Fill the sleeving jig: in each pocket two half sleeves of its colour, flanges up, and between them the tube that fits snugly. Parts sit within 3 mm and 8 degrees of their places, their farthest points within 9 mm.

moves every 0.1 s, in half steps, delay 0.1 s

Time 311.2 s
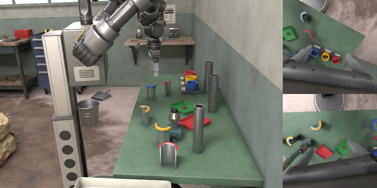C521 R512594575500600500491500600110e510489523 L526572701500600500491500600110e466493717

hold
R500496500 L500496500
R500486500e500486500 L500486500e500486500
R500470500e500470500 L500470500e500470500
R498456498e500456500 L500456500e500456500
R498446498e497450496 L498446498e500450498
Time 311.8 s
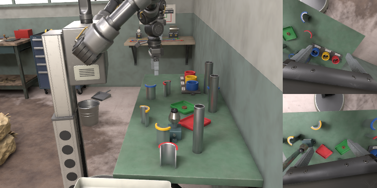C521 R512591576500600500491500600110e510486522 L526569701500600500491500600110e466490717

R498442500e495448497 L498442498e497448496
R500446500e498450498 L500446500e500450498
R500454500e500454500 L500454500e500454500
R502456500e500454500 L500456500e500454500
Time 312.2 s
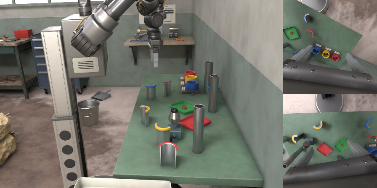C521 R511581575500600500491500600110e509477522 L526558700500600500491500600110e466481716

R502456500e500456500 L500456500e500456500
R500456500e500456500 L500456500e500456500
R498456500e500456500 L500454500e500456500
R498456498e500456500 L500456498e500456500
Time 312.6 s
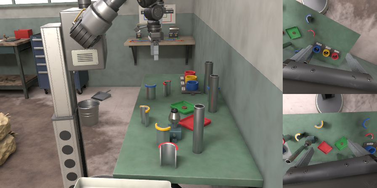C521 R512572575500600500491500600110e509468522 L526549701500600500491500600110e466472716

R500458498e500456500 L500458498e500456502
R500458500e502456502 L500460500e500456502
R500466500e507460505 L500464500e501460506
R500478500e507474505 L500478500e503472505
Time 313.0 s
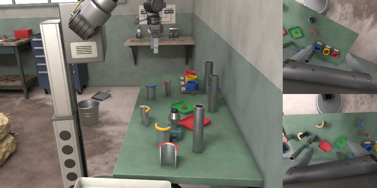C521 R512563575500600500491500600110e509459522 L526541700500600500491500600110e466463716

hold
hold
L500498500
R500498500
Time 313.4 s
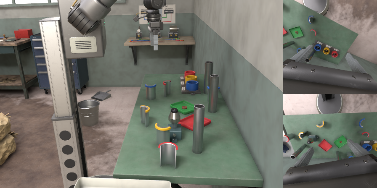C521 R512561575500600500491500600110e511456523 L526539701500600500491500600110e466460717

hold
hold
L498498502
L498498509
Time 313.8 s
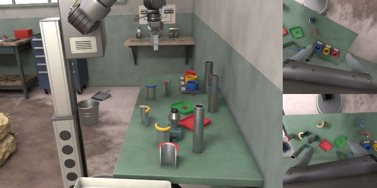C521 R512561575500600500491500600110e510456523 L526538700500600500491500600110e466460717

L493498518500502498500
L489498527499504494500
L485500536498506492500e463502520
L478500543498506492500e455500521
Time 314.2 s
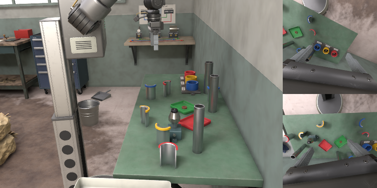C521 R512561575500600500491500600110e510456523 L525538703501600500492500600110e463460719

L474502550498508492500e448504527
L471506555496510491500e440512535
L469512559495514487500e432518538
L465518558493516487500e427524542
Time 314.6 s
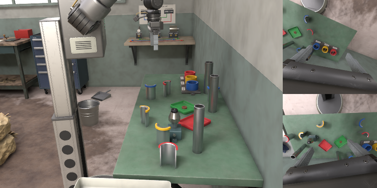C521 R512561575500600500491500600110e510456522 L520538713507600498497502600110e454461724

L461526557493518485500e425534544
L458538552493518485500e421544545
L458550543490522484500e422556547
L460562533490524482500e426568546
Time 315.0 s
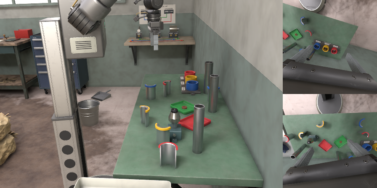C521 R512561575500600500491500600110e510456522 L513544724516598491509507599110e439468733

L462576522488526482500e430586547
L464594505486528482500e440602545
L471608488487532484500
L479620466487536484500e472622534
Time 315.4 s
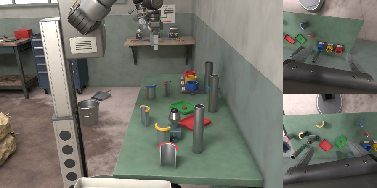C521 R511561575500600500491500600110e510456522 L505558729526594480528513595110e425484742

L487630439485540487500e490634531
L496632411485544487500e511642522
L506626389487550486500
L513614367489556486500e558632502
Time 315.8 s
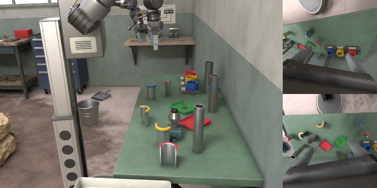C521 R511560576500600500491500600110e510456522 L502583718527589463553518583110e422509748

L516604348490562484500e574626491
L521586334492568481500e594612481
L518568331496574478500e608588472
L514554330499578476500e623574460
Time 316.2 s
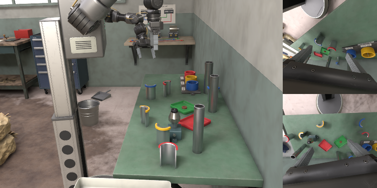C521 R512561576500600500491500600110e510456523 L506604690518583447584515552110e436534746

L507544333502582471500e627558451
L499532347506582470500e630536445
L493524365508582470500e630516438
L487520386512582469500e629496433
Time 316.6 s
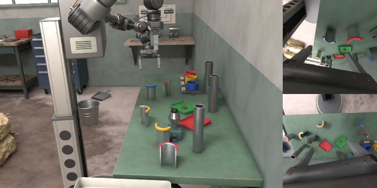C521 R512561576500600500491500600110e510456523 L508613657502582442600497500110e461546738

L483516406516580468500e622480430
L483514426518578470500e616464427
L485512448521576471500e605456425
L489512468521572473500e593450426
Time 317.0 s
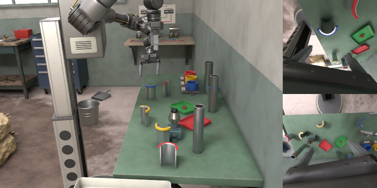C521 R512561575500600500491500600110e510456523 L505617638491588453583480447110e485543724

L495510485523568473500e581442428
L500508500523562475500e569438431
L504506509524558479500e561440430
L508504519525552481500e550442437
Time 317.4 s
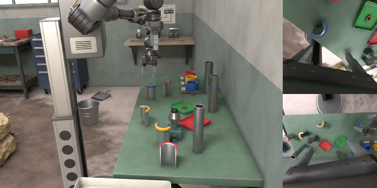C521 R512561575500600500491500600110e510456523 L504619634490595472545479413110e502532710

L511500522523546483500e541446441
L513496524521540485500e533450450
L513496524518534488500e526456458
L513496522516528490500e515462464
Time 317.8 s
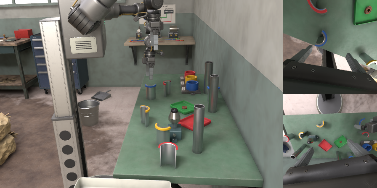C521 R512561575500600500491500600110e510456523 L506619638495599490512491401110e510522699

L510496518513520493500e512472471
L507496513509514494500e509478482
L504498507
hold
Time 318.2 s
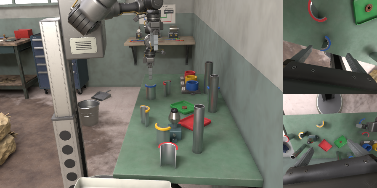C521 R512561575500600500491500600110e510456522 L508619642499600499497499400110e513516693

hold
hold
L507508494500500500460
L512518487500496500460
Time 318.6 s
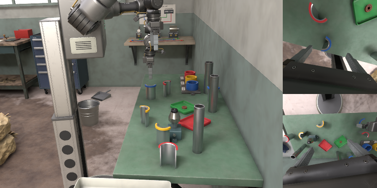C521 R512561575500600500491500600110e510456522 L508618642500600500496500400110e513515692

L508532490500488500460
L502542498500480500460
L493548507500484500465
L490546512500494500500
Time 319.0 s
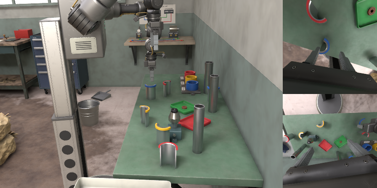C521 R512561575500600500491500600110e510456522 L510625640500600500504500400056e514520691

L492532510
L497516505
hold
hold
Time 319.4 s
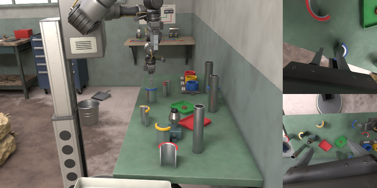C521 R512561576500600500491500600110e510456522 L508630642500600500505500400043e513526692

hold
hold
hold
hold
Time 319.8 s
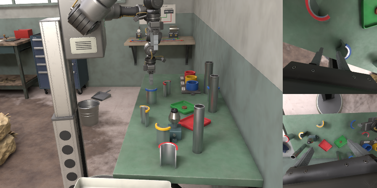C521 R512561575500600500491500600110e510456522 L508630642500600500505500400043e513526692

hold
L498496492500504500500
L498492482500508500500
L497492464500514500500
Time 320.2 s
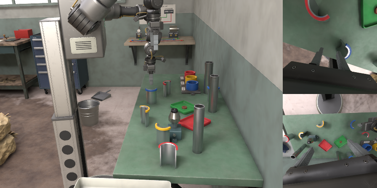C521 R512561575500600500491500600110e510456522 L508630641500600500504500400043e513526692

L495494448500516500500
L495502438500518500500e522502430
L495510438500516500500
L495516448500514500500
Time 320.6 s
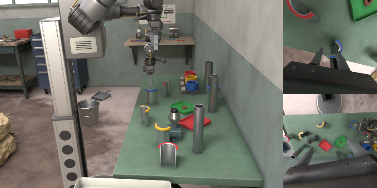C521 R512560576500600500491500600110e510456523 L508630631500600500493500400043e517526683

L496522460500510500500
L498528478
L498534492
L500532500
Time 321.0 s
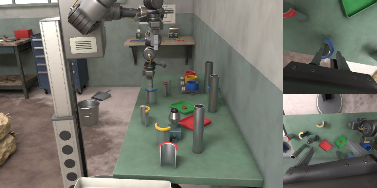C521 R512561575500600500491500600110e510456523 L507634624500600500487500401043e519530674

L500528500
L500518500
L500508500
hold
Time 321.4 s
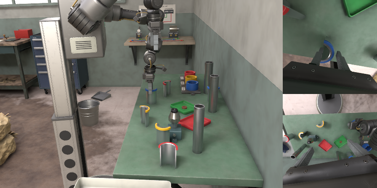C521 R512561575500600500491500600110e510456523 L507639624500600500487500401043e518534673

hold
L500500498
L499500494
hold
L499500496500500500466
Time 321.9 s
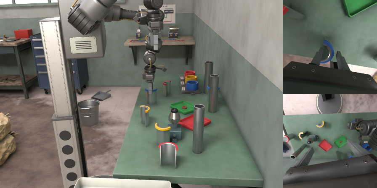C521 R512561575500600500491500600110e510456523 L507639624500600500487500401043e518534673

hold
hold
hold
hold
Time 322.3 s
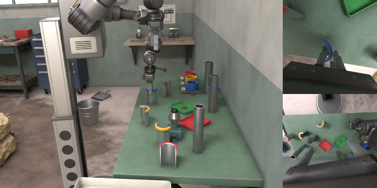C521 R512561575500600500491500600110e510456523 L507639624500600500487500401017e518535672

hold
R500500498500500500460 L498498500
R503502493500504500460 L498490500
R507506484500510500460 L500478500
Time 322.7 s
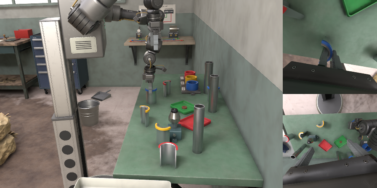C521 R512561575500600500491500600100e510456522 L507639624500600500487500401015e519535672

R516514468500518500460 L500458502
R524522450500528500463 L501444504
R535528430500538500500 L505446515
R542534416500548500500 L510460527
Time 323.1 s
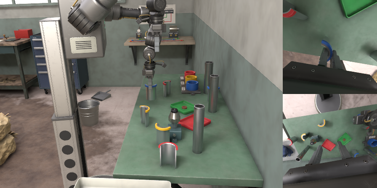C521 R515564568500600500505500600043e512458517 L507631624500600500487500401015e519530674

R548540404500554500500 L511478534
R551544400500558498500e513554403 L511488534
R548542404500556498500e509560404 L507494525
R543538412500552498500e508566409 L503496514
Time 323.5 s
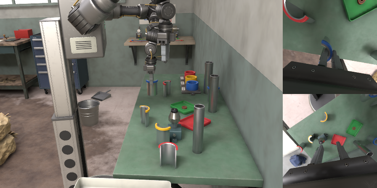C521 R525572550500600500541500591042e515466501 L509628631500600500487500401015e518525680

R535530423500542500500e501556426
R530524437500534500500e497542445
R522518457500526498500e498534460
R516512470498520498500e501534467
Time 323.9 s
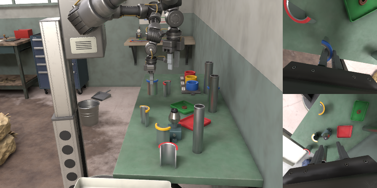C521 R532578536500600501564500577042e515477485 L509627632500600500487500401015e517524682

R509508484
R504504491500506500500
R501500496500502500500
hold
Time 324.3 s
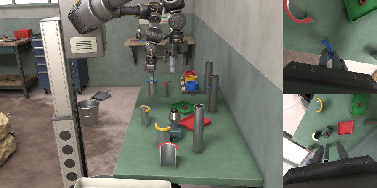C521 R534579533500600500570500572042e516482481 L509628632500600500487500401015e517524682

hold
hold
R498500502
hold
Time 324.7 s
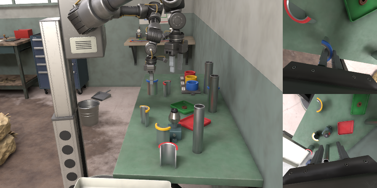C521 R534579532500600500570500572042e515482481 L509627632500600500487500401015e517524682

B501500496
B504500484
B508500468
R501500494 L503498495 B513499452
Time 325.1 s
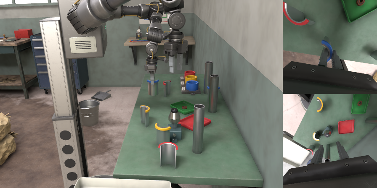C521 R533579530500600500572500570042e514482479 L511627630500600500484500401015e519524680

B516499440
B518499433
R499502496 B518499430
B518499433
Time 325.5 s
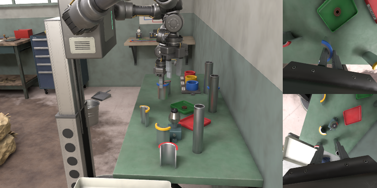C521 R528579509500600500583500555042e501482464 L525628611500600500467500406015e540524662

B516499440
B513499449
B509499464
L498496502 B505500481
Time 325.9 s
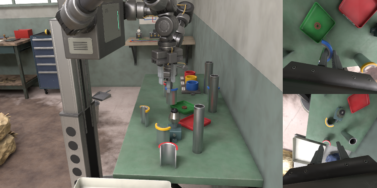C521 R519579491500600500591500541042e484482451 L534628592500600500451500413015e558524638

R501498504
L497496507
hold
hold
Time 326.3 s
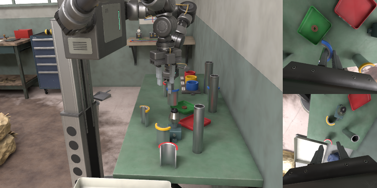C521 R518579489500600500592500539042e481482449 L534628590500600500450500414015e561524633

hold
L500496498
L503494505500492500500
L506492517500482500500
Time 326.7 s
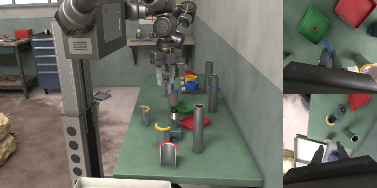C521 R518579489500600500592500539042e481482449 L534627590500600500450500413015e561524634

L513488534500466500500
L520484549500452500500
L527478560502436500500
L530476567502426500500
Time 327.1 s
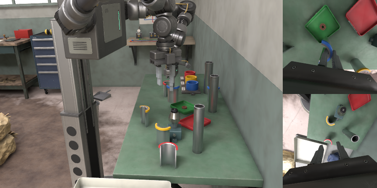C521 R518579489500600500592500539042e481482449 L537626597500600500474500404015e561523641

L533476571500422500500e494476589
L534478575500420500500e488478592
L536478574500420500500e487478586
L535478572502420500500
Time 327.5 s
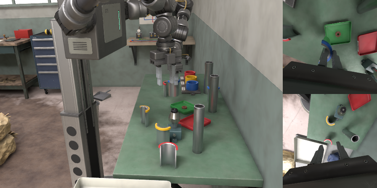C521 R518579489500600500592500539042e481482449 L544621611500600500527500404015e560520658

L535480572502420500500
L537480570502422500500
L539482572500420500500
L541482571500420500500
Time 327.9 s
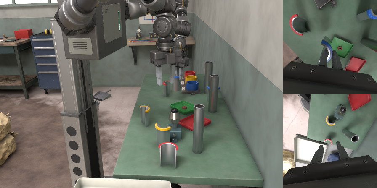C521 R518579489500600500592500539042e481482449 L551618625500600500572501431015e556517675

L542480573500420500500e465486570
Re502500500 L542482573502420500500e466486562
L542486573502422500500e467488558
L544488573502422500500e467494556
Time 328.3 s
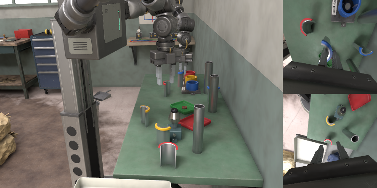C521 R518579490500600500592500539042e481482449 L559615640500600500598500479015e549515689

L542494573500420500500e466500552
Re500502500 L540498574500420498500e468504545
L538502574500420500500e470506541
L537502570500422500500e474504534
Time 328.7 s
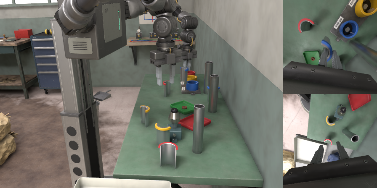C521 R518579489500600500592500539042e481482449 L567615654500600500595500532015e542515699

L537504570500420500500
L535504568502420500500
L535504568502420500500
L535506568500422500500
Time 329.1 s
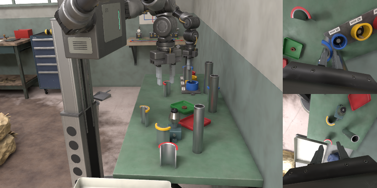C521 R518579489500600500592500539042e482482449 L574616668500600500564500577015e538516705

L529508563500430500500
L525506554500438498500
L521506541500452498500
L514504530500466500500
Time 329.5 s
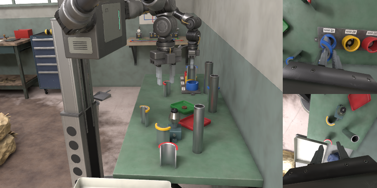C521 R518579490500600500592500539042e482482449 L580618680500600500522500597015e535519708

L508502517500480500500
L503500505
L500498500
L498498500500500500500
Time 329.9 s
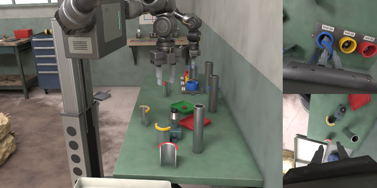C521 R518579489500600500592500539042e482482449 L582620683500600500510500599015e535520708

L498496500
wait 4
L497494496
hold
hold
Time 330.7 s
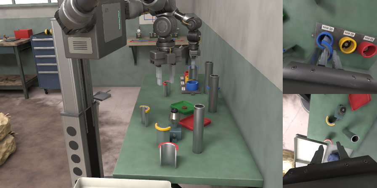C521 R518579489500600500592500539042e482482449 L582620683500600500510500599015e535520708

hold
L498504500
Re498500500 L496512501498502500500e504500497
L496518503
L499518504500502500500
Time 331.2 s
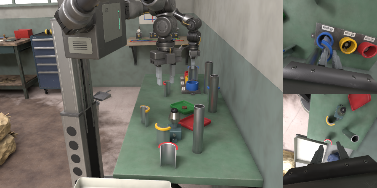C521 R518579489500600500592500539042e481482449 L581621683500600500510500599015e535521708

L499518506
L499520504
L498524502
L498530500
